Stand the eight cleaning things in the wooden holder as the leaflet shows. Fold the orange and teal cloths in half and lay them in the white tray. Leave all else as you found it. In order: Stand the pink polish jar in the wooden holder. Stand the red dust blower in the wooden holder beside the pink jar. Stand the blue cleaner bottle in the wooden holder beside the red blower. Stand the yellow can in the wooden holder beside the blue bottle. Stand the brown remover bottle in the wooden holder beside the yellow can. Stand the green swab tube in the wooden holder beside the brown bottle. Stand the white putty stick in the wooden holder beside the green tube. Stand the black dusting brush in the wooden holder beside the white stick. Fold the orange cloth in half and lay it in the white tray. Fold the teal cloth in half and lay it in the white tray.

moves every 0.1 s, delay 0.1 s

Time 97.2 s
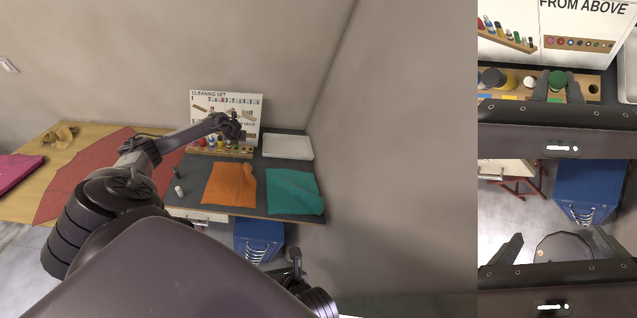C549 R523659273472583548596523516110e517611161 L498647418508578562599500487023e428585330 E538548

hold
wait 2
L501498498
hold
L501498499
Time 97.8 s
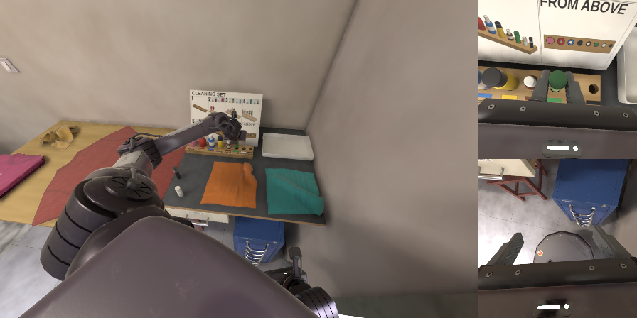C549 R523659273472583548596522516110e517611161 L498647418508578562599500487023e429585330 E538548

hold
hold
L500500498
L500502498
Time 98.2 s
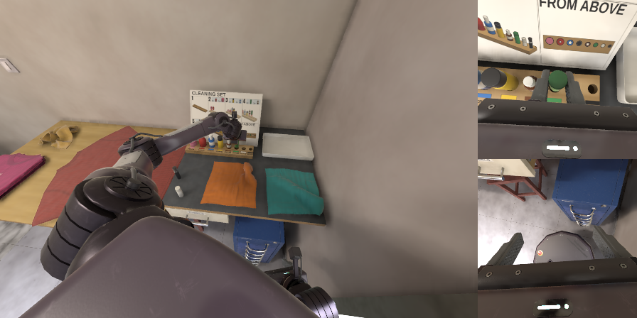C549 R523659273472583548596522516110e517611161 L498647418508578562599500487023e429585330 E538548

L500504498
L500505498
L500505499
L500504499
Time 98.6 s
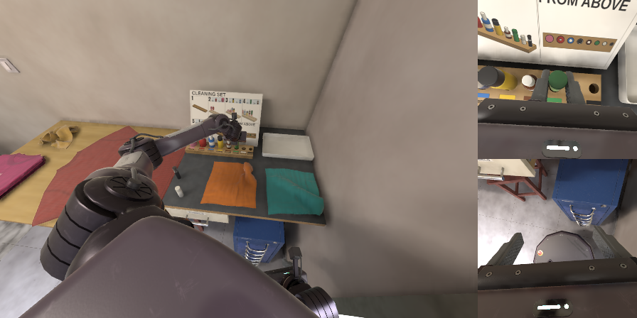C549 R523659273472583548596522516110e517611161 L498649418508578562599500487023e429586330 E538548

L500504498
L500505498
L500504498
L500504498
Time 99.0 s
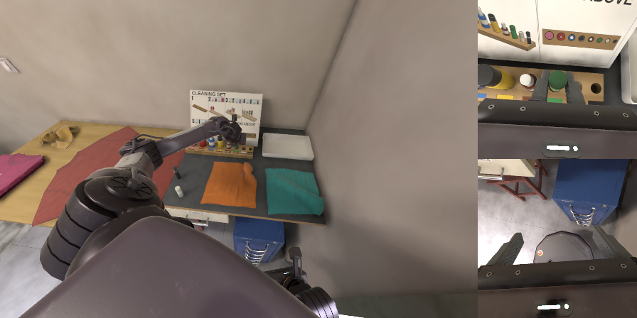C549 R523659273472583548596522516110e517611161 L498652418508578562599500487023e429586329 E538548

L500504499
L500504499
hold
hold
